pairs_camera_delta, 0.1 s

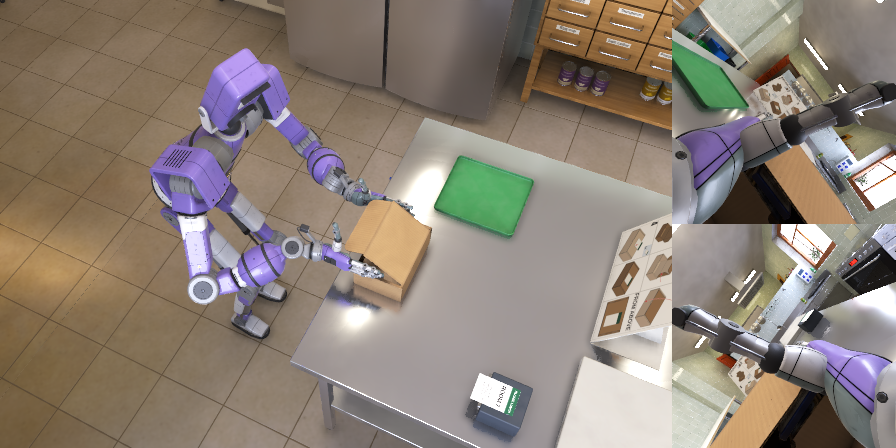R 95 64 1928, 88 -38 28, 47 74 -49, 96, tips 122 1 32, 22 144 97, 0 147 109, -11 138 104. L 135 -5 1972, 17 82 -54, -98 15 -9, 96, tips 122 -2 32, 29 -147 92, 4 -150 105, -15 -144 100. Base. Camera 1753, -3 -57 -82

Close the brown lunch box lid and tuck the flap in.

R: position x=-8 y=+10 z=-17 rotation rx=+0.3 ry=-0.4 rz=-0.3 thumb thumb_x=+0 thumb_y=+0 thumb_z=+1 index index_x=+3 index_y=-1 index_z=+2 middle middle_x=+3 middle_y=-2 middle_z=+1 ring ring_x=+0 ring_y=+5 ring_z=-4 | L: position x=+9 y=-19 z=+4 rotation rx=+0.0 ry=-0.7 rz=+1.1 thumb thumb_x=+0 thumb_y=+1 thumb_z=+0 index index_x=-1 index_y=+0 index_z=+1 middle middle_x=-2 middle_y=+3 middle_z=+3 ring ring_x=-1 ring_y=+3 ring_z=+3 | base forward=+0 left=+0 turn_left=+0.0
